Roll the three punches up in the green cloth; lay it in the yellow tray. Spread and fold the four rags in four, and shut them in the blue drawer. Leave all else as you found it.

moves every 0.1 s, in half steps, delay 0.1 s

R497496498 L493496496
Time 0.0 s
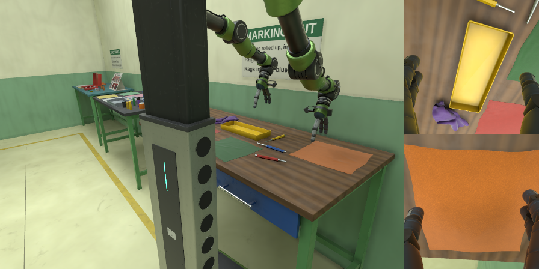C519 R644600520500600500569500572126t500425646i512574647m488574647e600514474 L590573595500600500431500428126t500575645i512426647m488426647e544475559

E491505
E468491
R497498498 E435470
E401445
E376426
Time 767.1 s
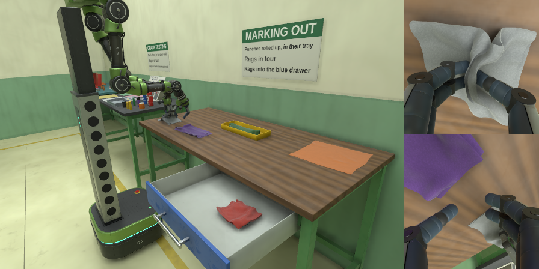C519 R460602650477592531403476497036t500473645i512526647m488526647e382535588 L431611696504600494440508580000t500508642i512490644m488491644e356530683

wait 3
L497492500
L497484500498500499500
L497470500497500497500
L497460500
L497452500495500496500
R496500502t500498500i500502500m500502500 L497448500494500498500
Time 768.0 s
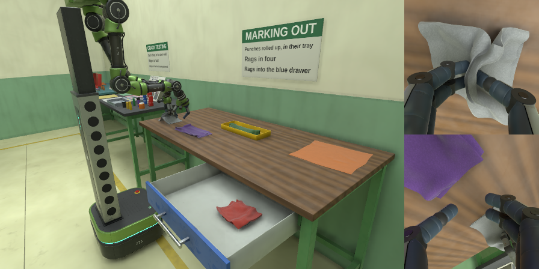C519 R460602650477592531403476497036t500473645i512526647m488526647e382535588 L431607696505600492440509580000t500508642i512490644m488491644e354530683

R491500508497506500500 L495446503493500496500
R484498518493512499500t500496500i500504500m500504500 L492444503491500495500
R475498532487522500500t500495500i500506500m500506500 L486442507491500492500
R466496545482528500500t500497500i500504500m500504500 L481442510489500491500
R461496551477534499500t500493500i500508500m500508500 L477440514488500490500
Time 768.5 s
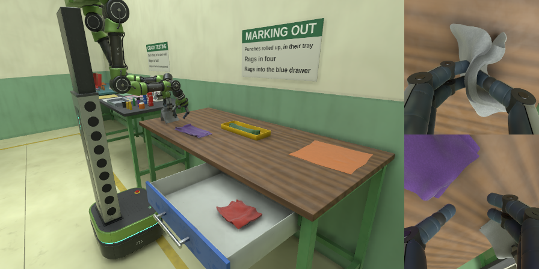C519 R457602653479594528403476505045t500468645i512530647m488530647e383535587 L430596696509599487441516579000t500508642i512490644m488491644e349532683

R459498557477538499500t500496500i500504500m500504500 L473442519485500490500
R459500557479538497500t500492500i500508500m500508500 L465448531487500491500
R457502558481538497500t500497500i500503500m500503500 L456456541487500491500
R456502557484536497500t500493500i500507500m500507500 L447462555488500492500
R455504559484536497500t500496500i500504500m500504500 L438466563490500494500
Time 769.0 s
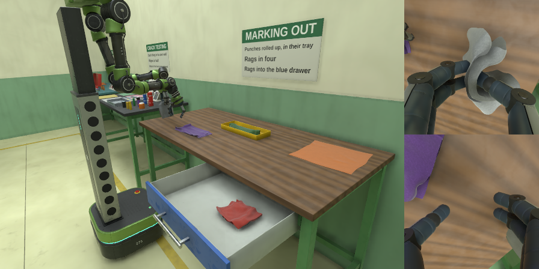C519 R449602664486597519407480532060t500461645i512538647m488538647e389535591 L424586702516596478442527577000t500508642i512490645m488491644e340534685

R455504559486536498500t500494500i500506500m500506500 L434468567490500494500
R455506559486536498500 L433470569491500492500
R457506558486536498500t500495500i500506500m500506500 L434470570491500492500
R456506557487536497500i500504500m500504500 L434470570491500492500
R456506557487536497500t500495500i500505500m500505500 L434470570491500492500
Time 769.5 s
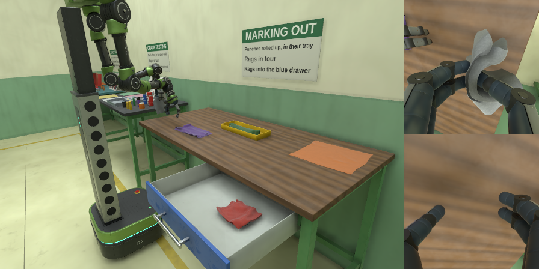C519 R441604675492599512418487556074t500454645i512545647m488545647e394534603 L411579715521594471444535575000t500508642i512490645m488491644e331535684

R456508557487536497500t500496500i500504500 L433470569490500494500
R456508557487536497500t500495500i500505500m500505500 L434470570490500494500
R457506556490534496500t500496500 L437470567491500492500
R464504545490530496500t500496500i500504500m500504500 L446476556494500495500i500513495
R473502535493522496500t500498500i500502500 L459480541495500496500
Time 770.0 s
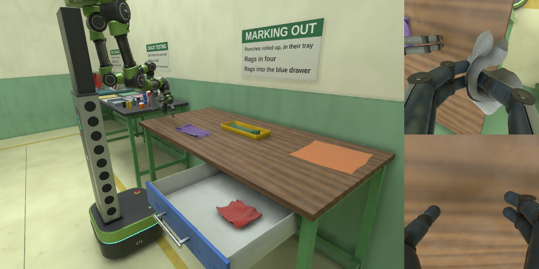C519 R432605686497600505434494575086t500448646i512551647m488551647e397531617 L399574729526590465446544572000t500508642i512490645m488491644e327535684

R483502520 L475488523
R491500508498506499500 Lt500486493
L494496500
hold
hold
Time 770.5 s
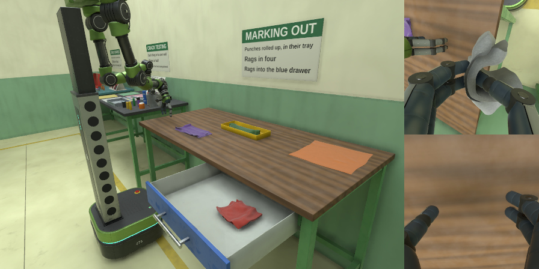C519 R430606690498600502440497580089t500446646i512553647m488553647e398530621 L395572733527589463447545571000t500508642i512490645m488491644e327535684

hold
hold
hold
hold
hold
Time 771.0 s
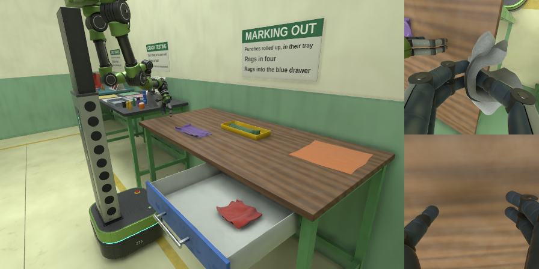C519 R430606690498600502440497580089t500446646i512553647m488553647e398530621 L394572733527589463447545571000t500508642i512490645m488491644e327535684

hold
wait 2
B500497500
B500490500
B500480500
B500468500
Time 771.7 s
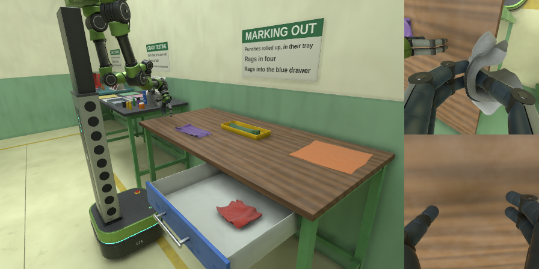C519 R431606689499600502440498580089t500446646i512553647m488553647e400530618 L395572732527589463447546571000t500508642i512490645m488491644e330535681

B500458501
B500449501
B500443500
Lm500512495 B501438500
B501435501
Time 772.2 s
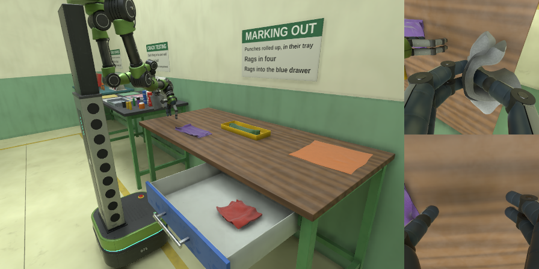C519 R446606667498600502440497580089t500446646i512553647m488553647e416530596 L411572710527589463446545571000t500507642i512490645m488491644e346535658

B500433501
B500433501
B500436500
B501440500
B500446500
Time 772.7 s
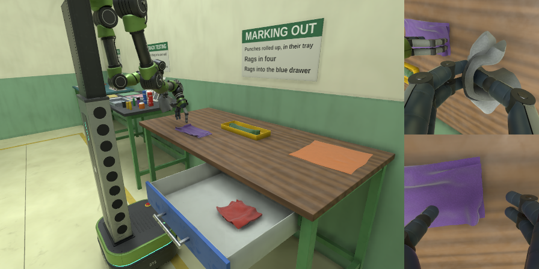C519 R465606642498600502440497580089t500446646i512553647m488553647e433530573 L430572685527589464446545571000t500507642i512490645m488491644e363535636

B500453501
B500462501
B501472500
L493500505498500499500 B500483500
hold
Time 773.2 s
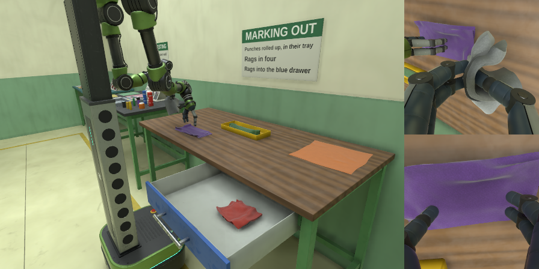C519 R480606622498600503440497580089t500446646i512553647m488553647e448530553 L445572665527589464446545571000t500507642i512490645m488491644e378535616

hold
L495500503
hold
hold
hold
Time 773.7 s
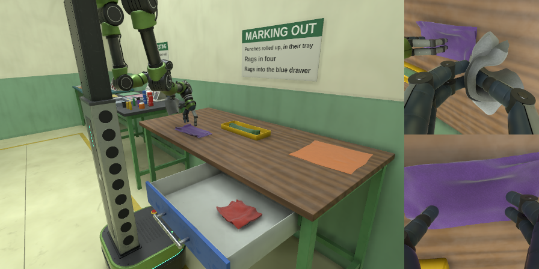C519 R479606623498600502440497580089t500446646i512553647m488553647e448530553 L444572666527589463446546571000t500507642i512490645m488491644e377535616

hold
hold
hold
hold
hold
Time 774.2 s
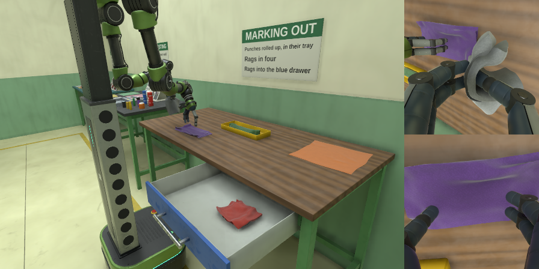C519 R480606622498600502440497580089t500446646i512553647m488553647e448530553 L445572665527589463446546571000t500507642i512490645m488491644e378535615

hold
hold
R501508496
R503518497500498500500
R503532497
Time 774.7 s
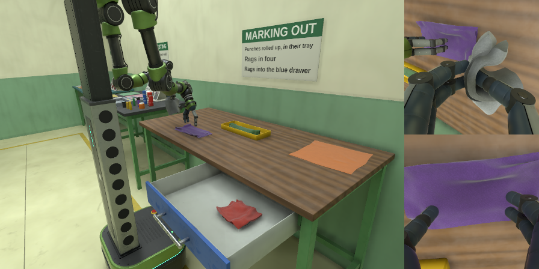C519 R480606622498600502439497580089t500446646i512553647m488553647e448530553 L445572665527589463446546571000t500507642i512490645m488491644e378535615

R504542498498496499500
R504544498
R504540498
R503532497
R500526497
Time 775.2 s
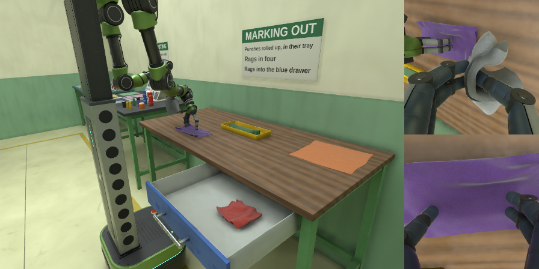C519 R481614622499600501438498578089t500446646i512553647m488553647e449529556 L444572665527589463446546571000t500507642i512490645m488491644e378535615

R500520497
R498516499
hold
hold
hold
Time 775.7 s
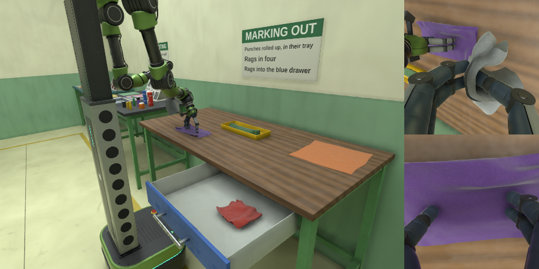C519 R481618622499600501438498578089t500446646i512553647m488553647e450528558 L444572665527589463446546571000t500507642i512490645m488491644e378535615

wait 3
R501500496
hold
R500498494
hold
hold
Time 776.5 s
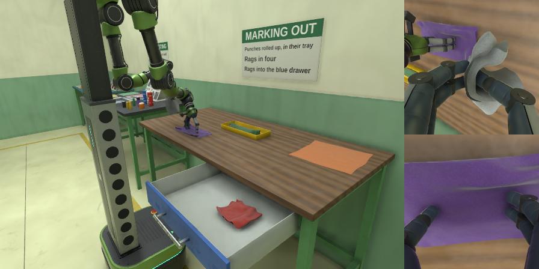C519 R481618622499600501438498578089t500446646i512553647m488553647e450529558 L444572665527589463446546571000t500507642i512490645m488491644e378535615

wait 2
R500502500
R500506500
R498508499
R500510497
R500510497
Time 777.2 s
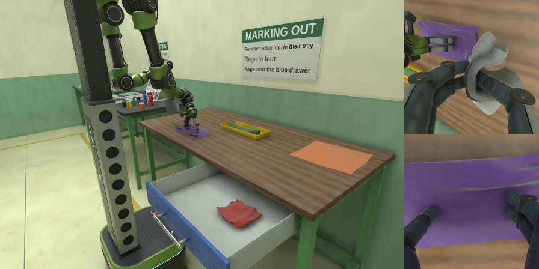C519 R481619622499600501438498578089t500446646i512553647m488553647e450528558 L444572665527589463446546571000t500507642i512490645m488491644e378535615

R500510497
hold
hold
hold
Rm500501499
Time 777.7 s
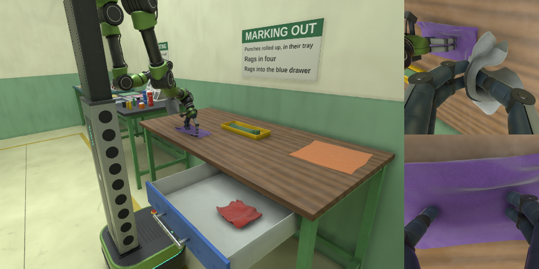C519 R481619622499600501438498578089t500446645i512552647m488553647e450528559 L444572665527589463446546571000t500507642i512490645m488491644e378535616

hold
Ri500501500
hold
Ri500501500
Rm500500501
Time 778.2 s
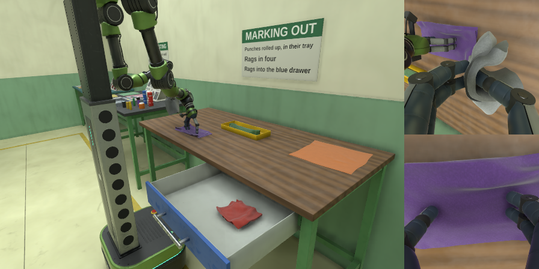C519 R481619622499600501438499578090t500446645i512553646m488553646e450528559 L444572665527589463446546571000t500507642i512490645m488491644e378535616

Rt500503501i500498501m500497501
R500508494t500507501i500495501m500494501
R500506494t500512500i500491500m500490500
Rt500518500i500486500m500486500
R500506494t500525498i500481499m500481499
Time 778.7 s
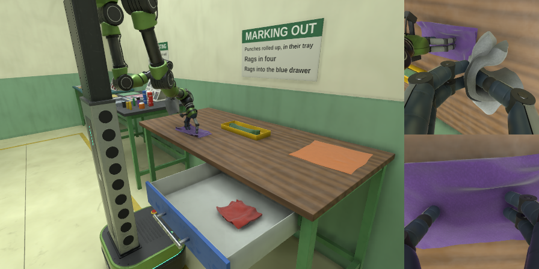C519 R481619622499600501438499578076t500453645i512547646m488546646e450528559 L444572665527589463446546571000t500507642i512490645m488491644e378535616

Rt500520498i500484499m500484499
Rt500511498i500490499m500490499
R500504494t500496501i500501501m500501501
Rt500486502i500509501m500510501
Rt500483502i500511501m500512501
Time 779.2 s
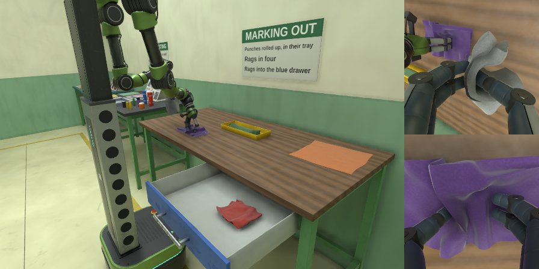C519 R481619622499600502438498578052t500467644i512536646m488535646e450528558 L444572665527589463446546571000t500507642i512490645m488491644e378535616

Rt500484501i500511500m500512500
R500506494t500487500i500509500m500509500
Rt500490500m500506500
Rt500492500i500504500m500504500
Rt500503500i500498500m500499500
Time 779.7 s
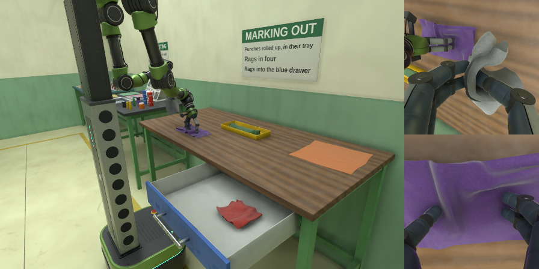C519 R481619622499600501438498578081t500450645i512548646m488548646e450528558 L444572665527589463446546571000t500507642i512490645m488491644e378535616

R500506494t500512500i500492500m500492500
Rt500521499i500486500m500485500
Rt500526497i500481499m500481499
Rt500521496i500483498m500483498
R498508493t500512498i500487499m500487499
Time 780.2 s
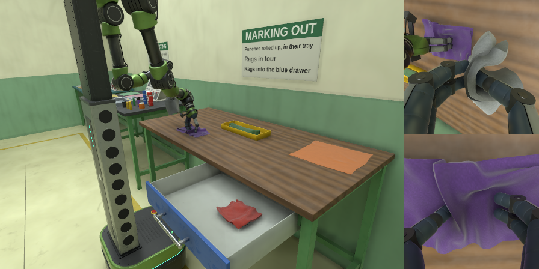C519 R481619622499600502438498578041t500474643i512532645m488532645e450528558 L444572665527589463446546571000t500507642i512490645m488491644e378535616

Rt500503500i500494500m500494500
R499504492t500493502i500503501m500503501
Rt500484503i500511502m500511502
Rt500483503i500513502m500513502
Rt500484502i500513501m500513501
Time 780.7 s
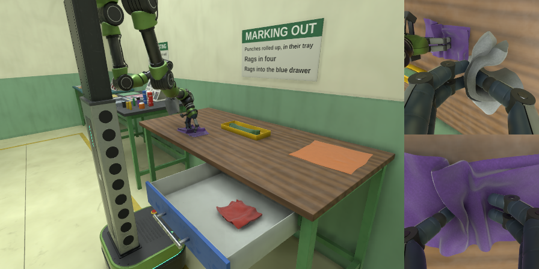C519 R482619621499600502438498578049t500467644i512534646m488534646e450528558 L444572665527589463446546571000t500507642i512490645m488491644e378535616

Rt500487501i500510500m500510500
Rt500489501i500508500m500507500
Rt500491500m500505500
Rt500501500i500499500m500499500
Rt500510500i500492500m500493500
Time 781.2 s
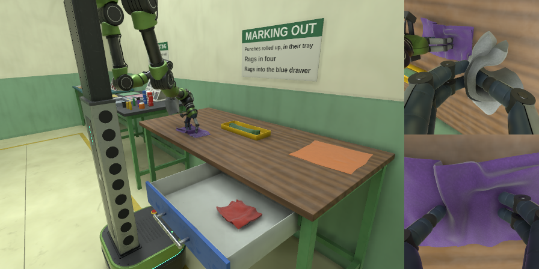C519 R481619621499600501438499578069t500456645i512543646m488543646e450528558 L444572665527589463446546571000t500507642i512490645m488491644e378535616

Rt500519498i500486499m500486499
Rt500526495i500481498m500481498
Rt500522495i500483498m500483498
R500506494t500512498
R501504493t500503501i500495500m500495500
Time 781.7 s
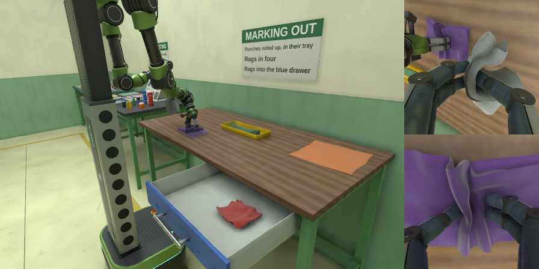C519 R481620621499600502438498578023t500483641i512524644m488524644e450528558 L444572665527589463446546571000t500507642i512490645m488491644e378535616

Rt500492503i500503501m500503501
Rt500484504i500510502m500510502
Rt500483503i500511502m500511502
Rt500484503i500512502m500512502
Rt500486502i500509502m500509502
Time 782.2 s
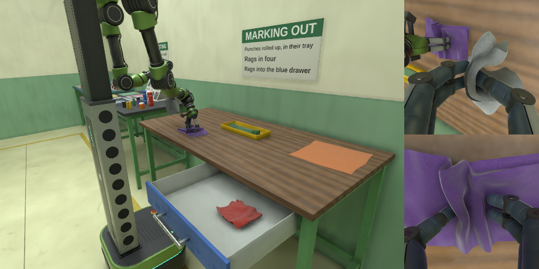C519 R482619621499600502438498578044t500470644i512531646m488531646e450528558 L444572665527589463446546571000t500507642i512490645m488491644e378535615

Rt500488501i500507501m500507501
Rt500490501i500505501m500505501
Rt500502500i500499500m500499500
Rt500511499i500493499m500493499
R498508493t500519497i500487498m500487498
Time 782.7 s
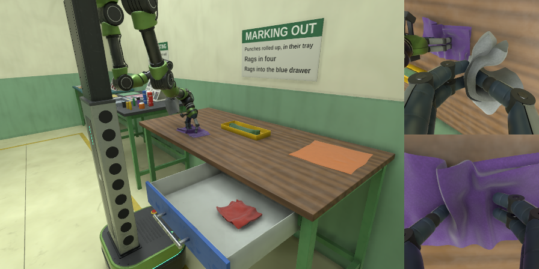C519 R482619621499600502438498578054t500464645i512535646m488535647e450528558 L444572665527589463446546571000t500507642i512490645m488491644e378535616

Rt500524494i500482496m500482496
R500506494t500519495i500485497m500485497
Rt500509498i500491499m500491499
R500504494t500501502i500497501m500497501
R500504494t500497503i500500502m500500502
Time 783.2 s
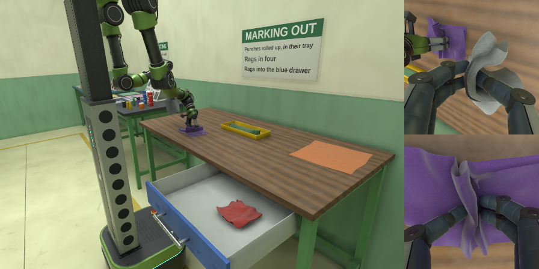C519 R482620621499600502438498578014t500486641i512518644m488518644e450528558 L444572665527589463446546571000t500507642i512490645m488491644e378535615

R500506494t500496503i500501502m500501502
R500508494
Rt500497502i500502502
R500508494t500497502m500502502
Rt500496502i500503502m500503502
R500506494t500492502i500506502m500506502
Rt500488502i500510502m500509502
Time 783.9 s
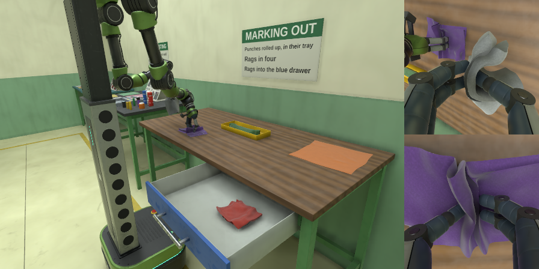C519 R482619621499600502438498578017t500484644i512518645m488518645e450528558 L444572665527589463446546571000t500507642i512490645m488491644e378535616

Rt500487502i500511502m500510502
Rt500487501i500511501m500511501
Rt500489502i500510501m500510501
R498508493t500490502i500508501m500509501
R498506493i500507501m500507501
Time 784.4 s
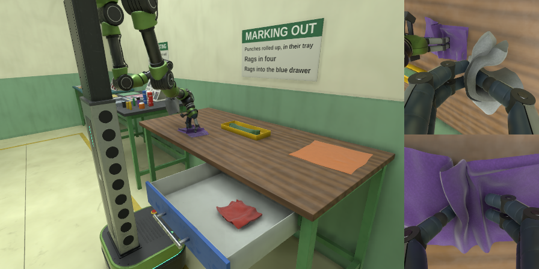C519 R482619621499600502438498578038t500472645i512528646m488528646e450528558 L444572665527589463446546571000t500507642i512490645m488491644e378535616

Rt500499500i500499500m500499500
Rt500507499i500493499m500493499
Rt500513497i500488498m500487498
Rt500518495i500485497m500485497
Rt500516495i500486497m500486497
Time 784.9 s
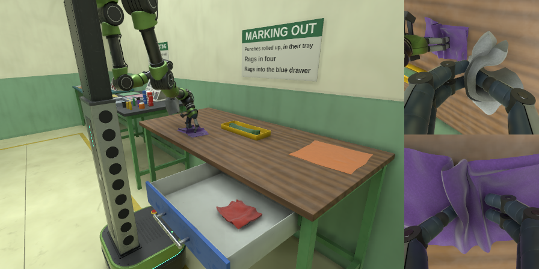C519 R482619621499600502438498578022t500481643i512521645m488521645e450529557 L444572665527589463446546571000t500507642i512490645m488491644e378535616

R500504494t500508498i500492499m500491499
R500504494t500501501i500497500m500497500
R500506494t500497503i500500502m500500502
Rt500496503i500501502m500501502
Ri500502502m500502502
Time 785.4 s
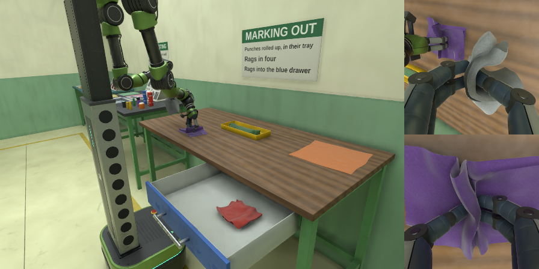C519 R482620621499600502438498578011t500486643i512514644m488514644e450529557 L444572665527589463446546571000t500507642i512490645m488491644e378535615

Rt500497502
hold
Rt500496502i500503502m500503502
Rt500494502i500505502m500505502
Rt500491502i500507502m500508502
R500506494t500490502i500508502m500508502
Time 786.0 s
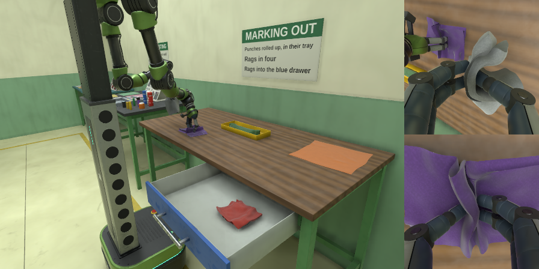C519 R482619621499600502438498578014t500484644i512515645m488515645e450529557 L444572665527589463446546571000t500507642i512490645m488491644e378535616

Rt500490502i500509502m500509502
Rt500491502i500509502m500509502
Rt500491502i500508502m500508502
Rt500492502i500507501m500507501
Rt500499500i500500501m500500501
